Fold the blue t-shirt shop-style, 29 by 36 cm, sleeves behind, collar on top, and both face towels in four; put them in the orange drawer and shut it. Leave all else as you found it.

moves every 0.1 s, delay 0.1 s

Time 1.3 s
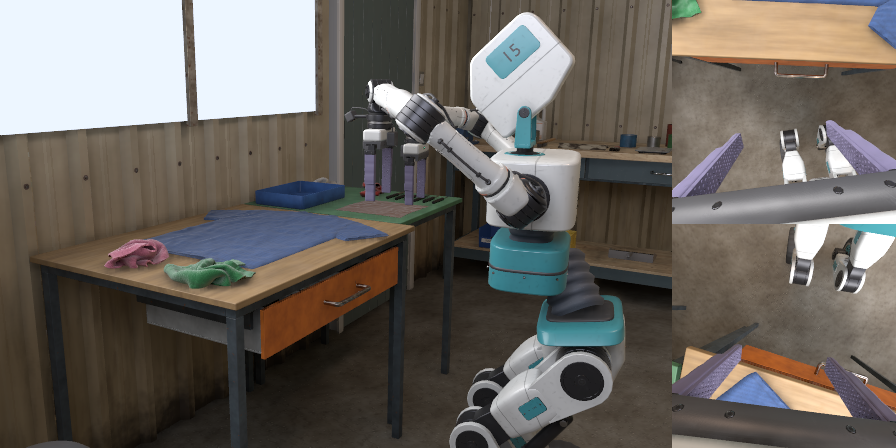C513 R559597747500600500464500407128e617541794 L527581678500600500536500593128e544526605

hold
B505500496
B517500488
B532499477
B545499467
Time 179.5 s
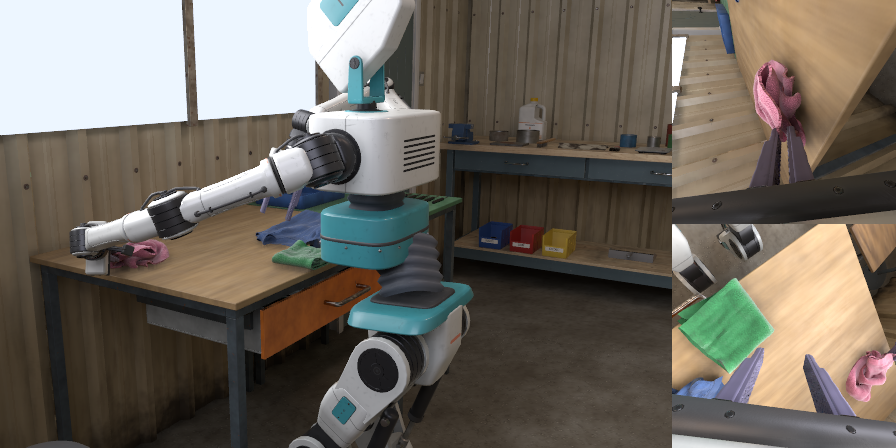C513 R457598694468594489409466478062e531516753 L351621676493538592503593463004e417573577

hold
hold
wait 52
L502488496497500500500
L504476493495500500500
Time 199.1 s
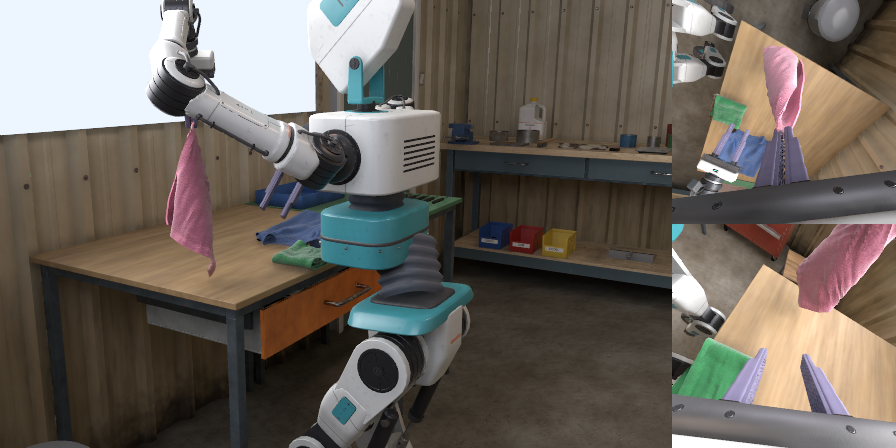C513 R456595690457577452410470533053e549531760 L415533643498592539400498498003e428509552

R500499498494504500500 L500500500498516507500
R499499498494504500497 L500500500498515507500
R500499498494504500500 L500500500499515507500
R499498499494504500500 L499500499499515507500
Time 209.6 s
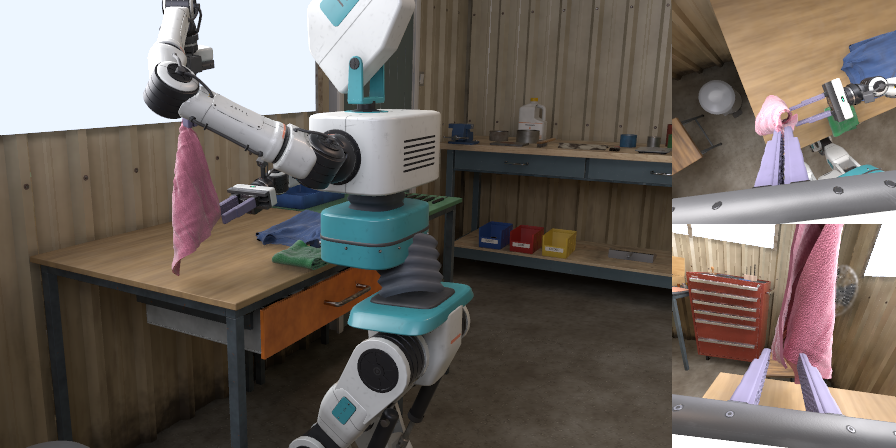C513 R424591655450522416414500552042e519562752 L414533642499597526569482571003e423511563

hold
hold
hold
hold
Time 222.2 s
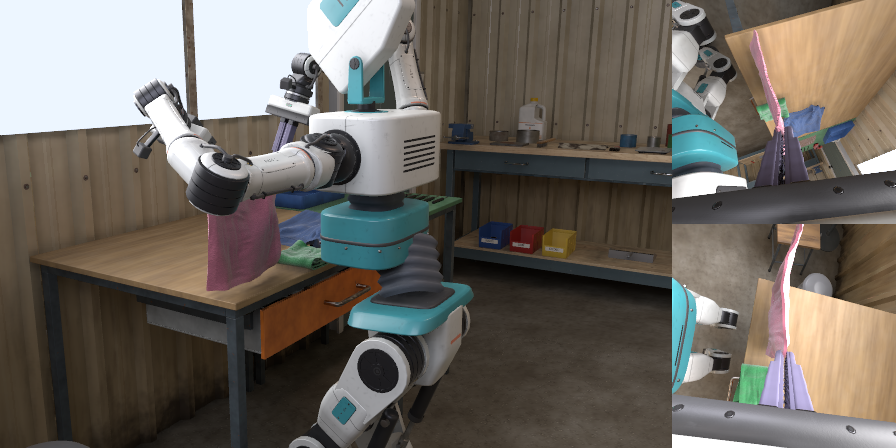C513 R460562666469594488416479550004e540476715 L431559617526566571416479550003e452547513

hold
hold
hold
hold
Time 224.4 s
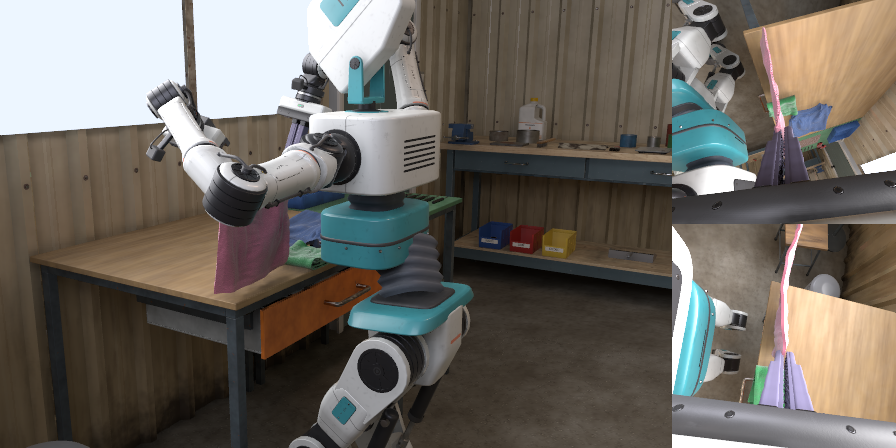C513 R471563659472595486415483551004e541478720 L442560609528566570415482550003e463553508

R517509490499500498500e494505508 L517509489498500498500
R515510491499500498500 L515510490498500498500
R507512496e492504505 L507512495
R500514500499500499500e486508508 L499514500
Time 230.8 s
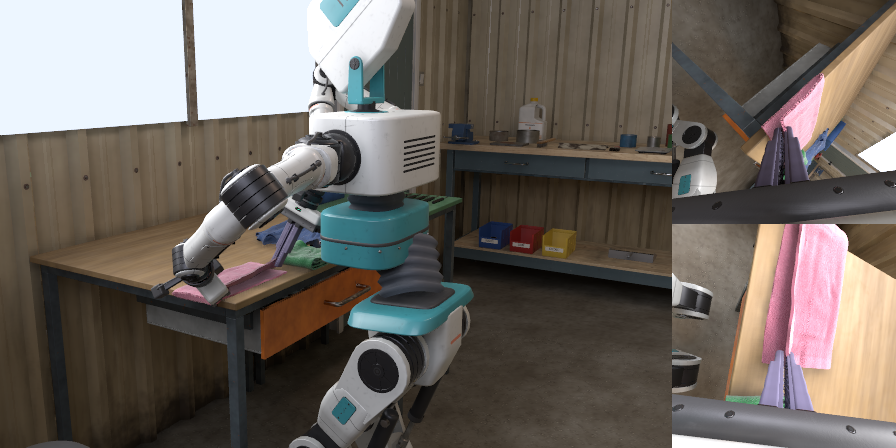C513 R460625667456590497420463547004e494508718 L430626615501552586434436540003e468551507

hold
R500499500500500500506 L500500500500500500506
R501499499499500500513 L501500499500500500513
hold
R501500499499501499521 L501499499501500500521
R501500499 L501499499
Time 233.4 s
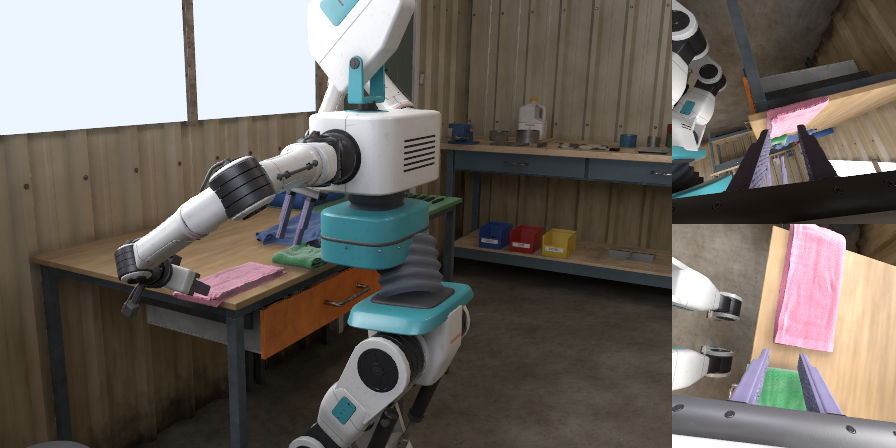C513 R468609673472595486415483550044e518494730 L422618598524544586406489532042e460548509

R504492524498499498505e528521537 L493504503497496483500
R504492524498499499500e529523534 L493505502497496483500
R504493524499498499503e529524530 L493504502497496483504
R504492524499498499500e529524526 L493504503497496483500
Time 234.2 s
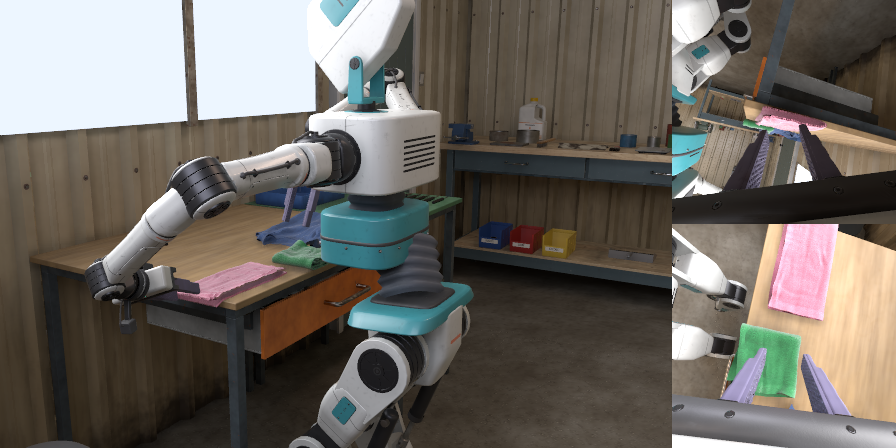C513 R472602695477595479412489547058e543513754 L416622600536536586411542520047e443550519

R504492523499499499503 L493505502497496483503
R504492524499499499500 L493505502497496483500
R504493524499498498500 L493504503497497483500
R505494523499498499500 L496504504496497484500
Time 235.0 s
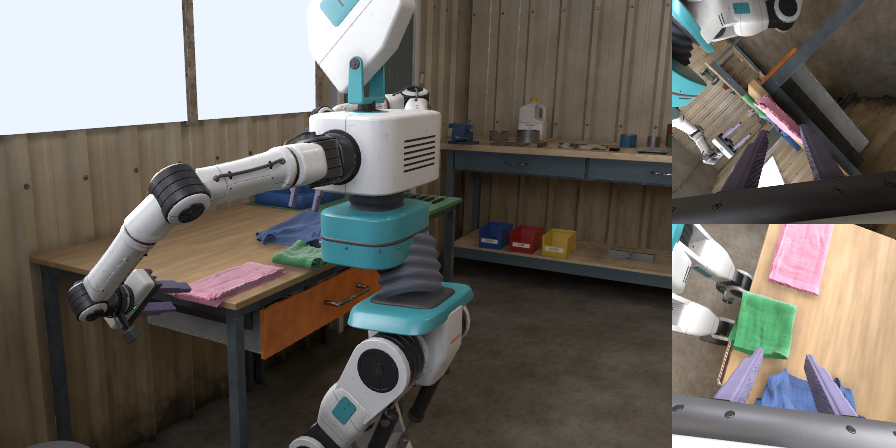C513 R476596716480595474410492543064e561525759 L412626604544525586442582505050e432555530

R507496521500498499503 L501504505495499484500
R506497522499498500500 L500504506495499484500
R506497523499498500500 L501505505495498484500
R507496522499498500500 L501505505495498484500
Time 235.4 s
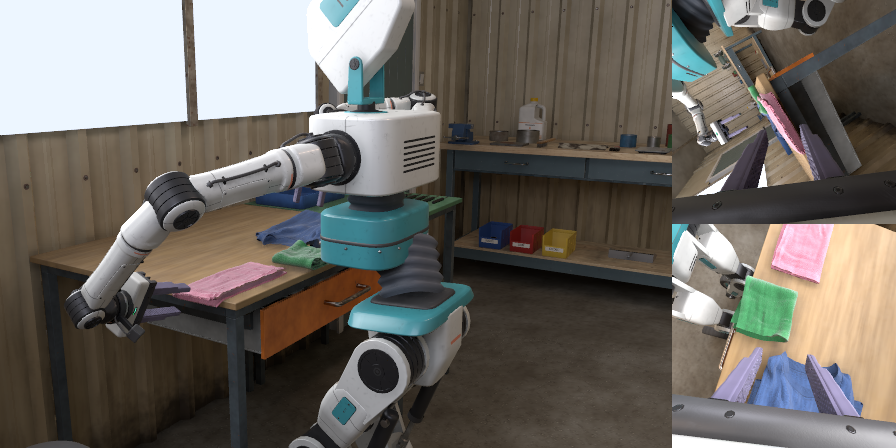C513 R479595725481594473409493540067e566529759 L413628606548521585464593497050e429559535

R507496522499498500504 L500505505495499485503
R507497522 L500505505495499485500
R506497521500499499500 L501504505495498485500
R503498512 L501503503497499491500
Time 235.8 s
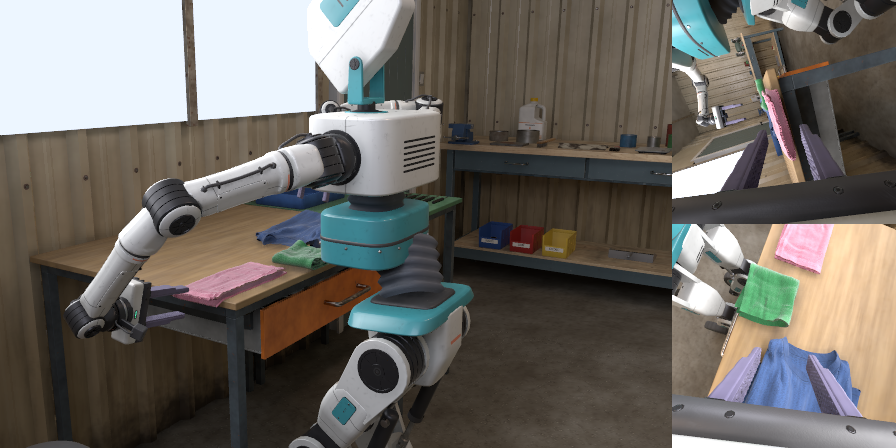C513 R482593735482594471408494538071e570532758 L413630608551515585488599490053e426563540

R501499504500499500500
L500500500500500500500
hold
hold
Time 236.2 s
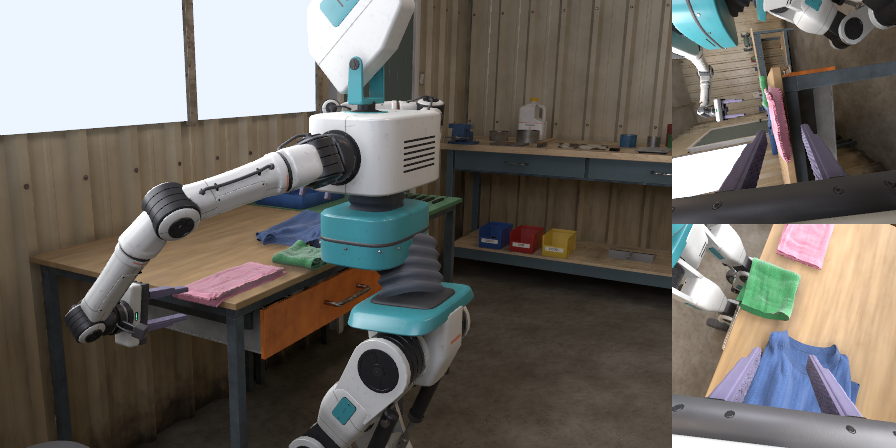C513 R483593737482594470407494537071e570532758 L413630609551514585493599488053e426563541

hold
L503501505
L506501511
L507501513
L507501513
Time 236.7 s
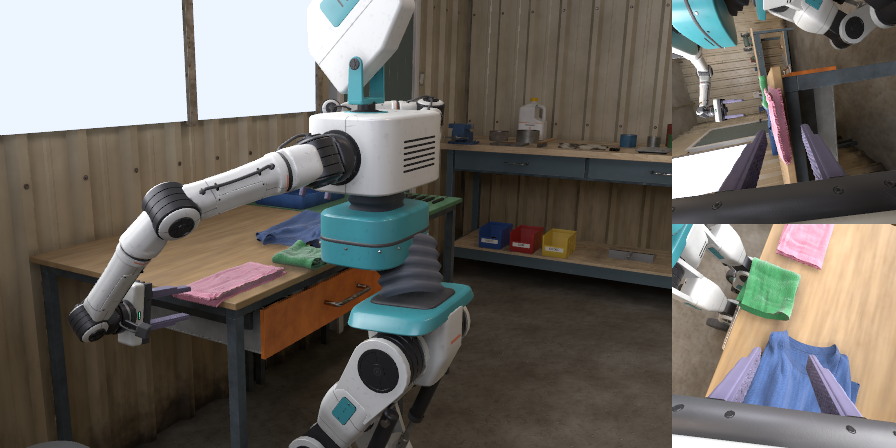C513 R483593737482594470407494537071e570532758 L415631612551514585493599488053e426563540

L507501513
L507500513
L507500513
L506501512500500500489
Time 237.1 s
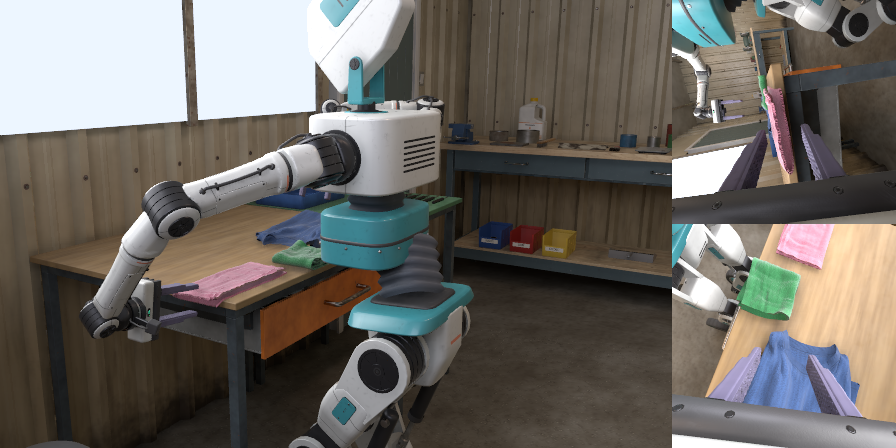C513 R483593737482594470407494537071e570532758 L418631617551514585493599488053e426563540

L504500507
L502499502500500500478
L500498500
L500498500500500500490
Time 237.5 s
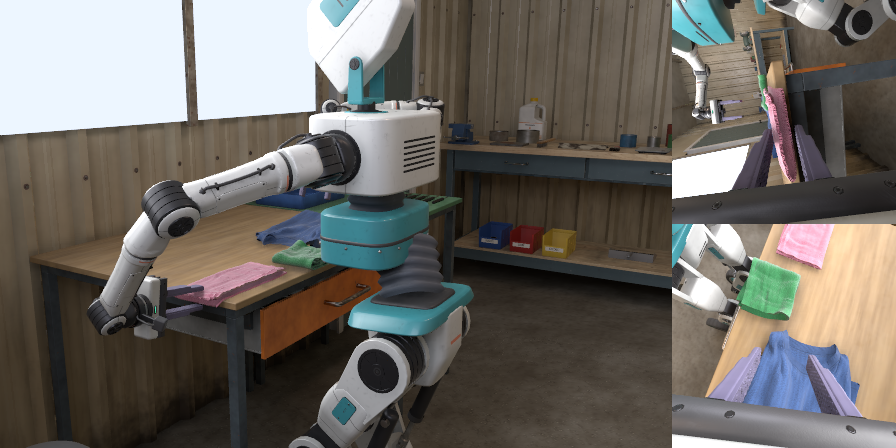C513 R483593737482594470407494537071e570532758 L419631620551514585493599488031e426562540

L500498500
L500498500500500500490
L500498500
L500499500500500500494
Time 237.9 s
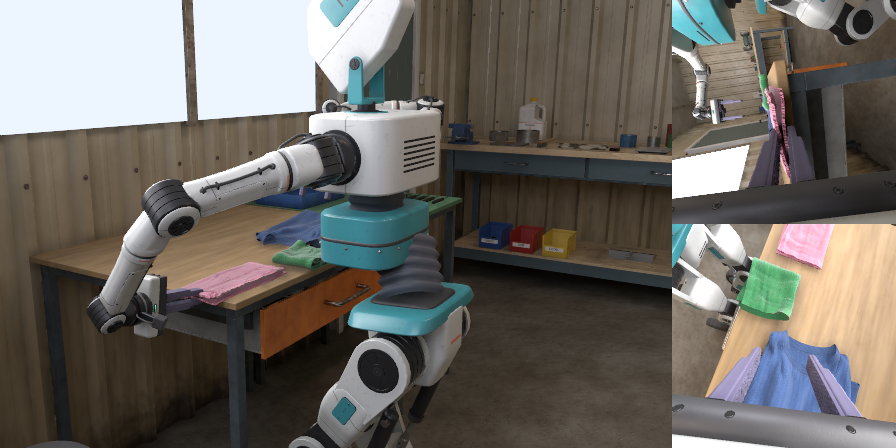C513 R483593737482594470407494537071e570532758 L419630620551514585493599488011e426562540

L500499500500500500495
L500499500
hold
hold
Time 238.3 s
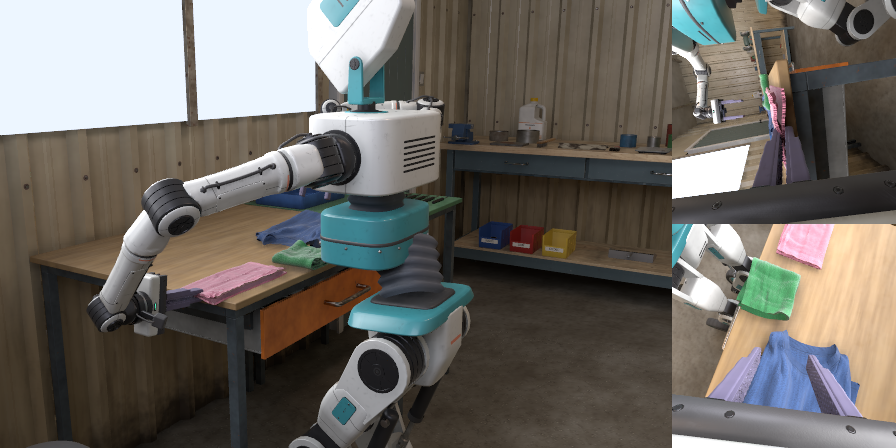C513 R483593737482594470407494537071e570532758 L419629620551514585493599488006e426561539

L500500500500500500490
hold
hold
hold
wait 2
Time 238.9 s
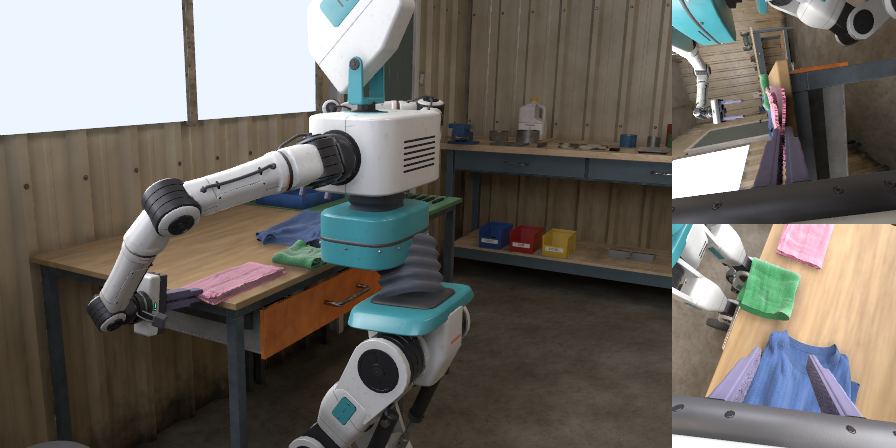C513 R483593737482594470407494537071e570532758 L419629620551514585492599488005e426561539

hold
L501491501495500503500
L502483502490500506500
L503480503488500507500
L503480504488500507500
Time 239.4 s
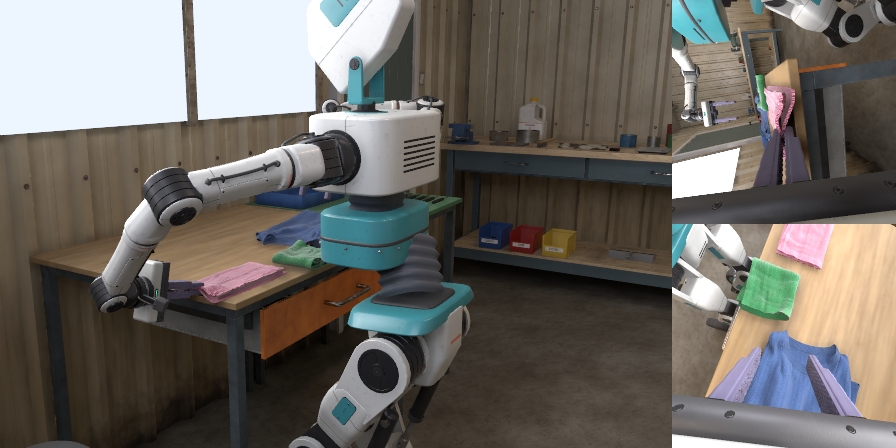C513 R483593737482594470407494537071e570532758 L420623621549528582486596476005e430553532

L504479507487500508500
L507479510486500509500
L508479512485500509500
L508479513485500509500
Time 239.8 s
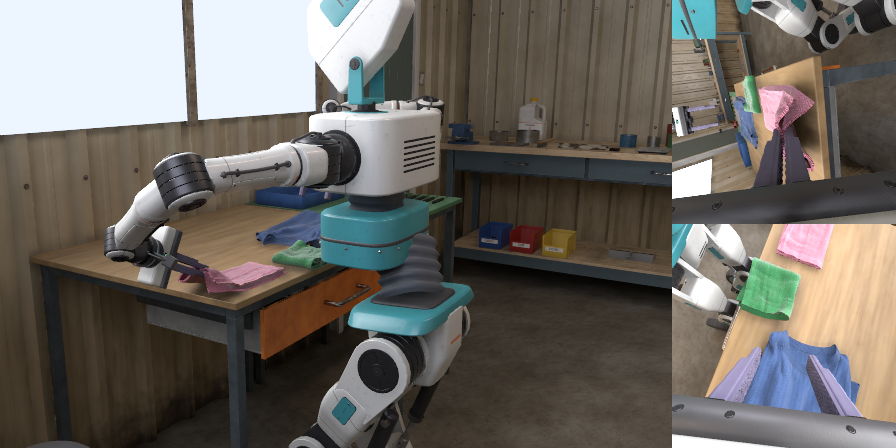C513 R483593737482594470407494537071e570532758 L423614625544551574473586457005e437547524

L509482516485500509500
L511485518485500509500
L512486520485500509500
L512486520485500509500
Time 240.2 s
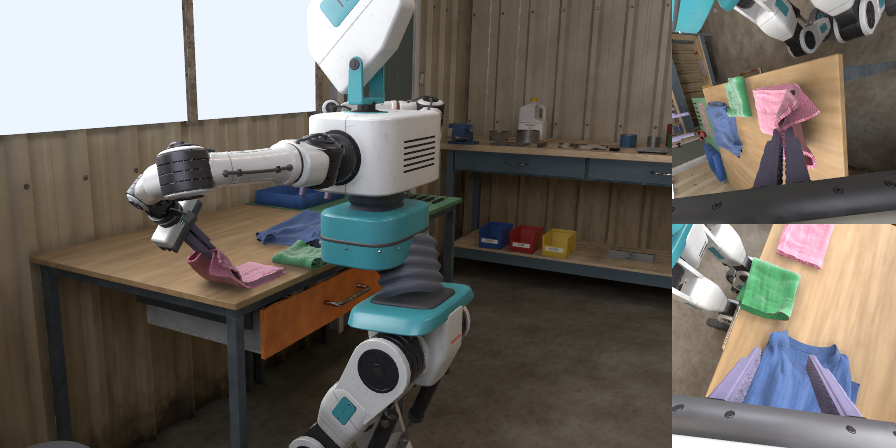C513 R483593737482594470407494537071e570532758 L428607633535572560462569439005e435542526

L513489521485500509500
L514493522485499509500e476471537
L515495523485499509500e477464544
R500501500 L515496523485500509500
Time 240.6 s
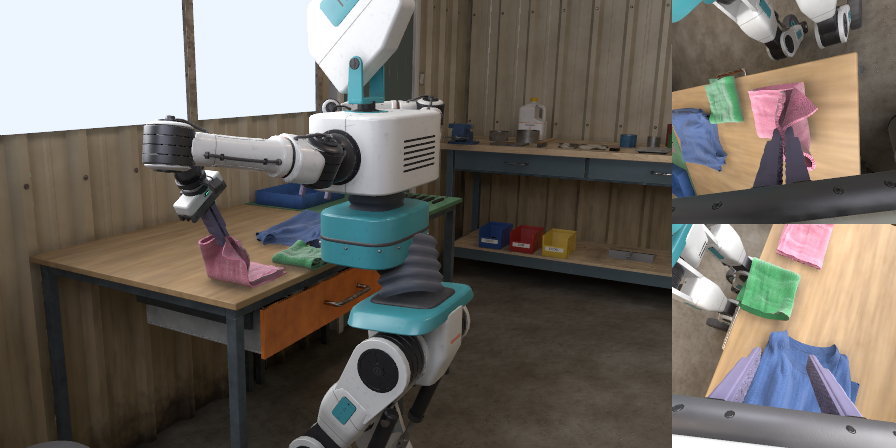C513 R483593737482594471407494537071e570531758 L434603643523588542454548425005e425529541

L515499523485500509500
L515502523485499509500
L514505523486499509500
L514506522486500509500
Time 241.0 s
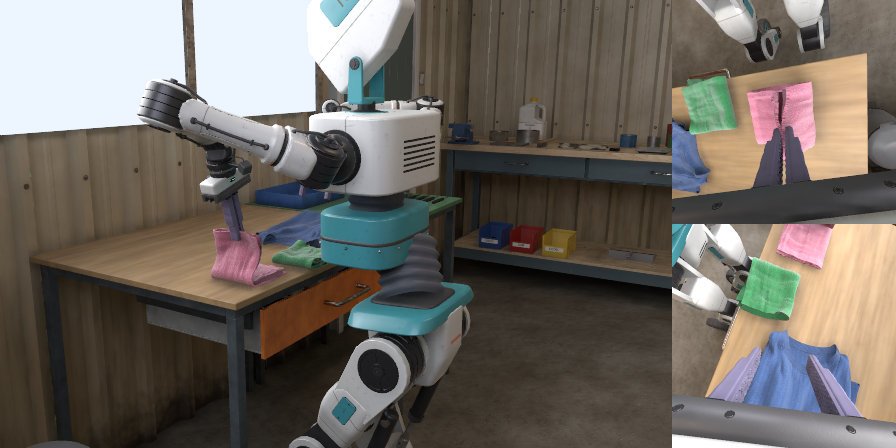C513 R483593737482594471407494537071e570532758 L440604653510597520449522417005e420515569

L513508520485500509500
L512512518485500509500
L511514518485500509500
L510515517486500510500
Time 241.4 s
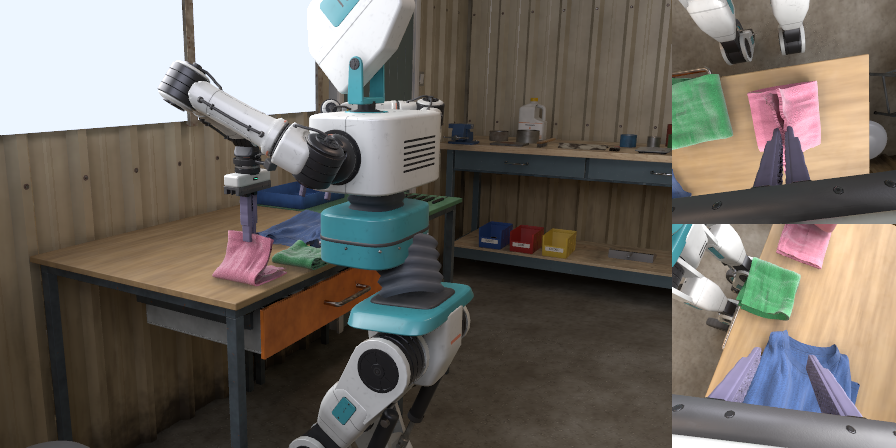C513 R483593737482594471407494537071e570532758 L445608662496600497448496415005e425509600

L509516513487500509500
L507516509488500508500
L505516508488500507500
L505516508489500507500
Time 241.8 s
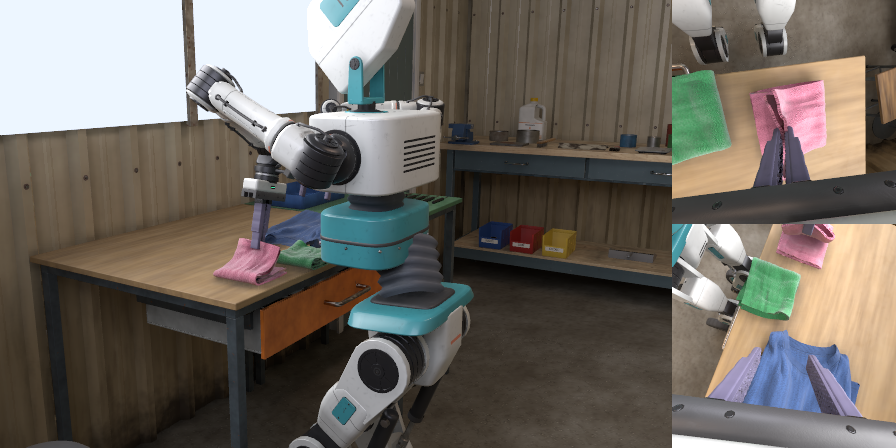C513 R483593737482594471407494537071e570532758 L448615667484596477450472418005e434512622

L504515506
L501514503498501502500
L500514501
L501513501
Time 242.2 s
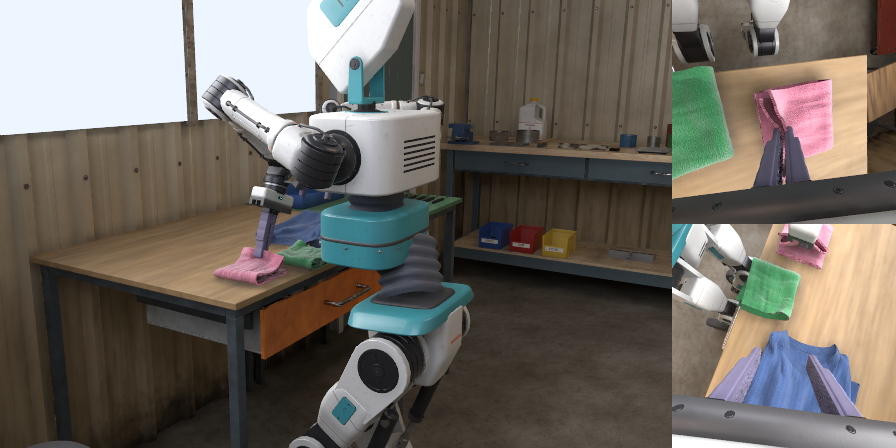C513 R483593737482594471407494537071e570532758 L450622668480594472451465420005e437517630

L501508501
hold
hold
L501499501500500500510
L501499502500500500512
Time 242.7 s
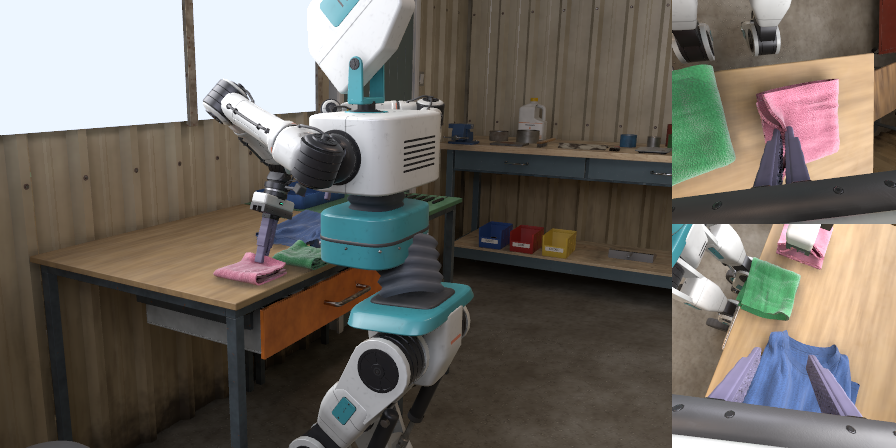C513 R483593737482594470407494537071e570532758 L450624669480594472451466420005e437519631

L501499503
L501499502500500500509
L501499502
L502499503501500499500
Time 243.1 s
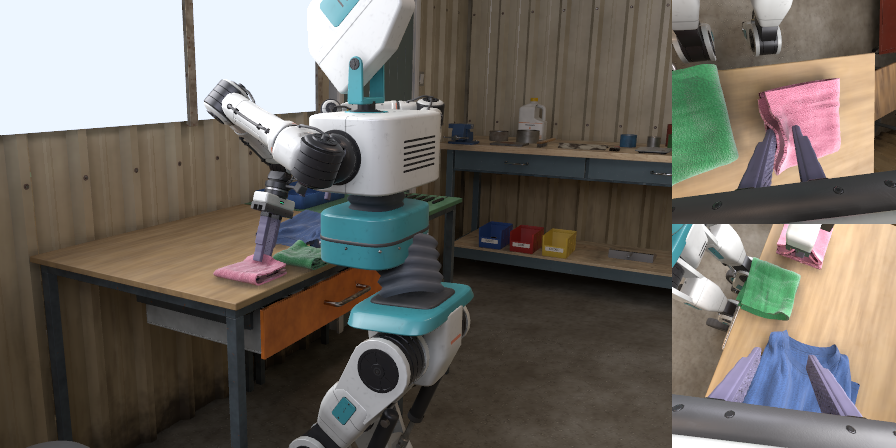C513 R483593737482594470407494537071e570532758 L450623670480594472451466420026e438519631

L504499506503499497500
L505500509506499496500
L505501510507499495500
L505500510507499494500
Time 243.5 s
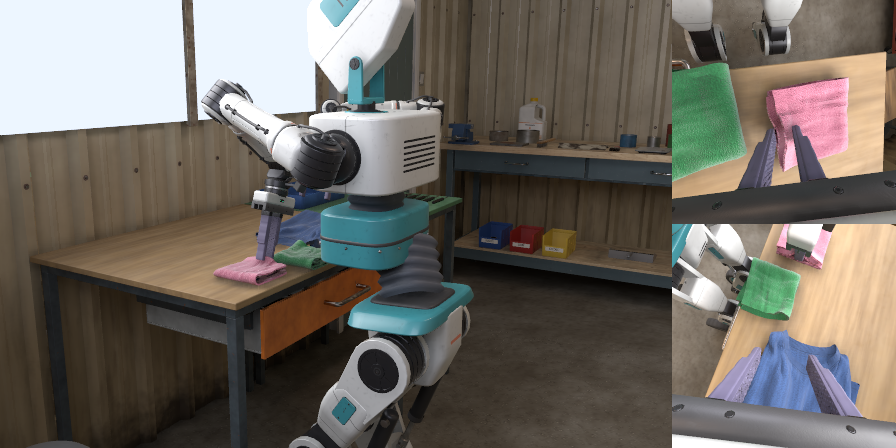C513 R483593737482594470407494537071e570532758 L452623673485597479450475417026e436519629

L506500511507499494500
L505499510508500494507e493498490
L503492505508504494500
L500483499507509494514
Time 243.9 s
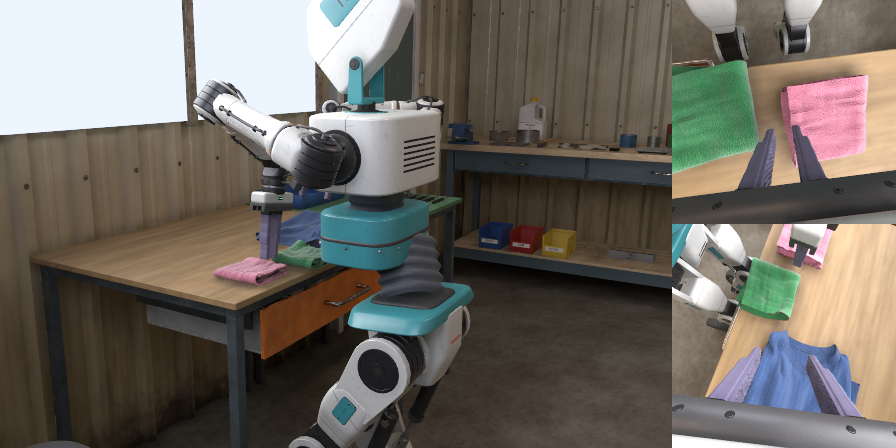C513 R483593737482594470407494537071e570532758 L454622677494599490447489416026e432518623

L498478498507511495500
L497480497507512495500
L496488494504514497500
L495496492501516499500
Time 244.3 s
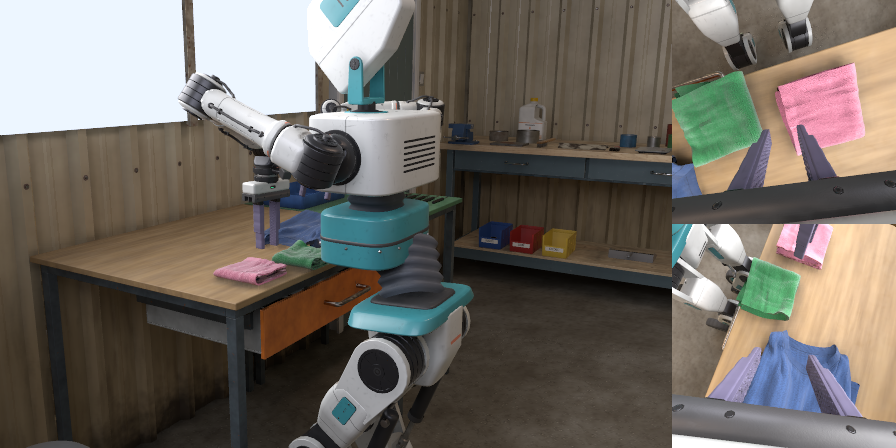C513 R483593737482594470407494537071e570532758 L453614675500600500431500427040e426515612

L495499492500517500500
L494500491499518500500
L494500490499518500500
L494499491500517500500
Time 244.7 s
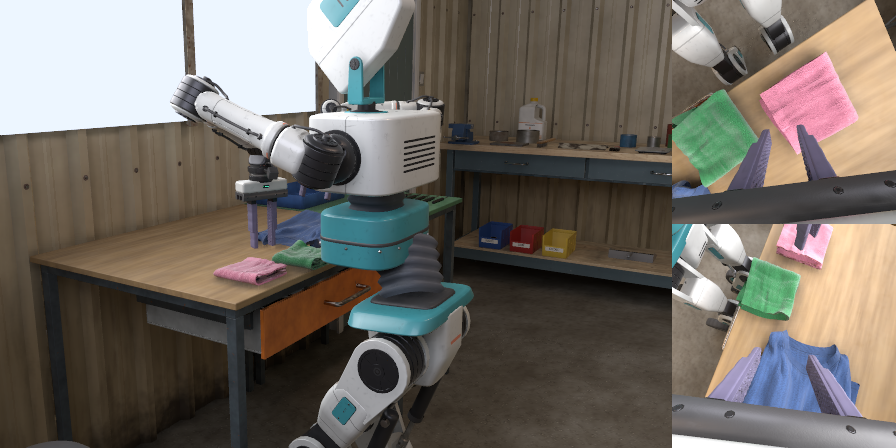C513 R483593737482594470407494537071e570532758 L451614671500600500414500448040e424516608

L494499491500517500500
L494500491500518500500
L494500491500518500500
L494499491499517500503
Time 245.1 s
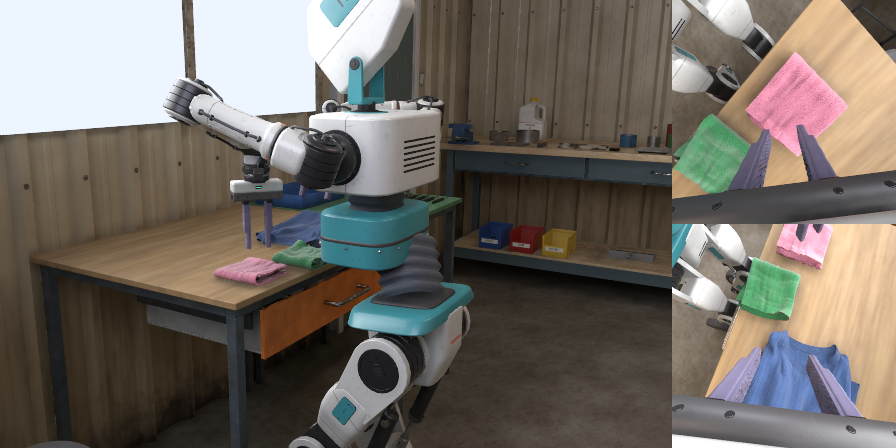C513 R483593737482594470407494537071e570532758 L448613667500600500404500474040e421518603

L494499491499517500500
L495500491500517500500
L495500491500517500500
L494499491500518500500e497500490
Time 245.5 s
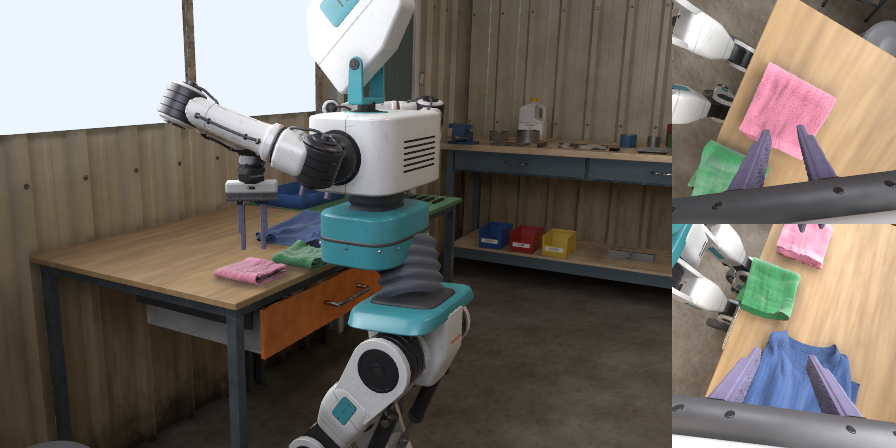C513 R483593737482594470407494537071e570532758 L446613663500600500400500500043e419519598

L494499491500518500500e498499490
L494500491500517500500
L494500491500517500500
L495499492500516500500
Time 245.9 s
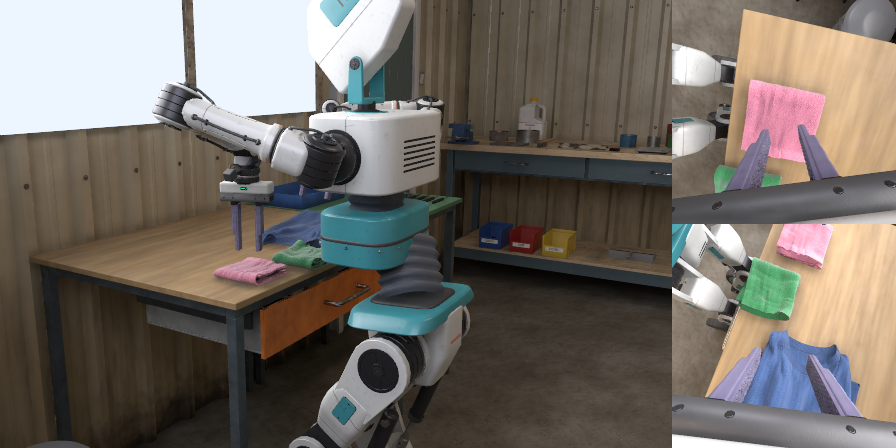C513 R483593737482594470407494537071e570532758 L443613659500600500404500527043e418520593

L497499495499510500500
hold
L500500500500500500500
hold
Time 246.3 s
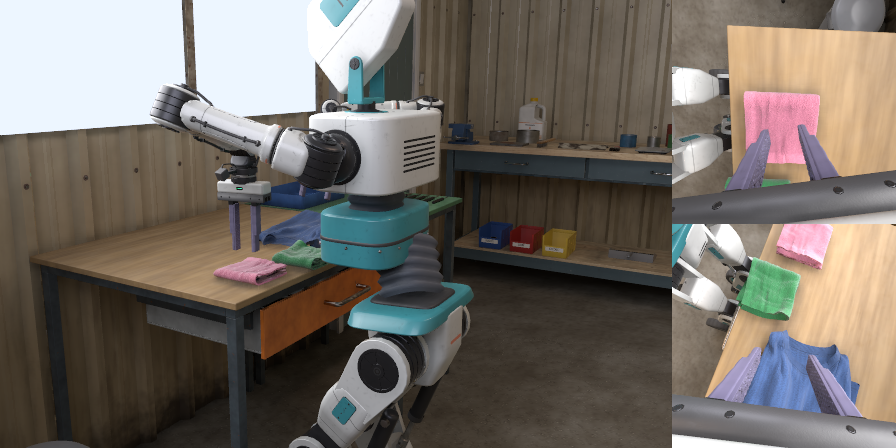C513 R483593737482594470407494537071e570532758 L442613658500600500407500535043e418520592

R500501497501501500492 L500501500500500500500
R497508484503502498500e491491500 L499502501500502500500
R493515470506503495484 L499503503500504500500
R491518464508504494500 L499504503500504500500
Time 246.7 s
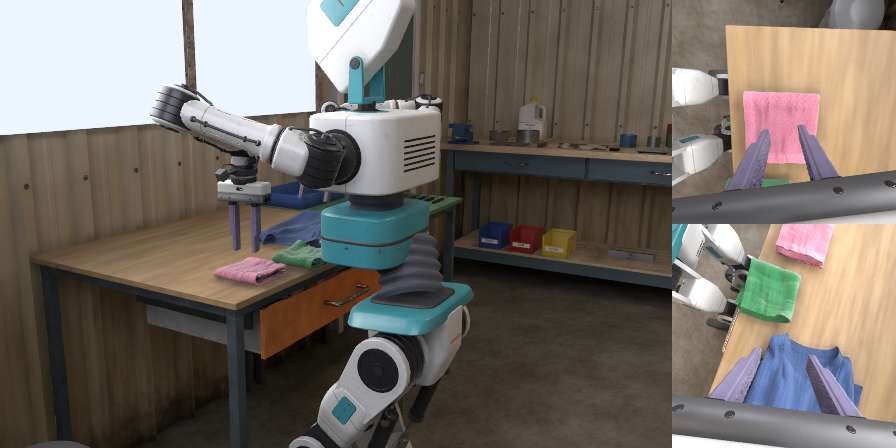C513 R481596730485596476408495539058e565528759 L442613659500600500408500538043e417521592

R492519463507505495488 L499504503500504500500
R493518463507505495500 L499503504500505500500
R493518463507504495492e453478492 L500503504501505500500
R492518463507504495500 L500504503501504500500
